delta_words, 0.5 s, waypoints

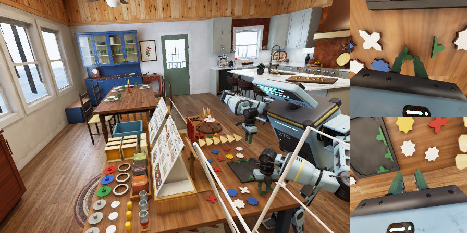R 476 633 1139, 0 100 1, -17 -1 99, 34. L 430 738 774, 0 100 -1, 100 0 -8, 29. Base. Camera 763, -2 35 94, 100 6 0

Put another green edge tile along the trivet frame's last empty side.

R right 0 L left 34 up 36 away 75 ccw 7 close 3
